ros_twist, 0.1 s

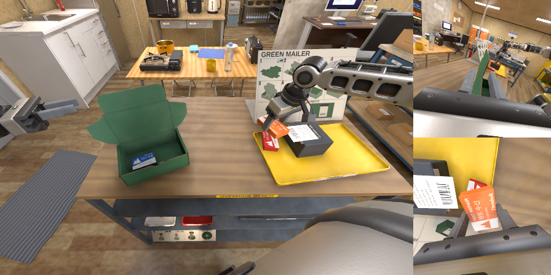R 402 -419 955, 19 1 -98, -2 100 0, 59. L 591 158 1079, 0 -100 0, -99 0 11, 30. Base. Head -24 47. Camera 113 -32 1338, 62 -28 -73, -41 -91 0

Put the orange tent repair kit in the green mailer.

right_twist: {linear: {x: 0.066, y: 0.226, z: -0.012}, angular: {x: 0.00, y: 0.00, z: 0.00}}
right_gripper: {position: 0.049}
left_twist: {linear: {x: 0.000, y: 0.000, z: 0.000}, angular: {x: 0.00, y: 0.00, z: 0.00}}
left_gripper: {position: 0.030}
cmd_vel: {linear: {x: 0.000, y: 0.000}, angular: {z: 0.00}}
head: {pan: 0.00, tilt: 0.00}
